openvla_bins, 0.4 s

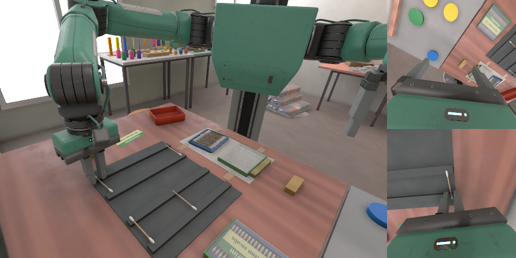R -217 104 460, -6 87 48, -62 35 -70, 13. L 301 11 301, -6 87 49, -94 -22 28, 110. Camera 351, 6 -87 -49

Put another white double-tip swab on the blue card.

128 128 128 128 128 128 23 128 128 128 128 128 128 255
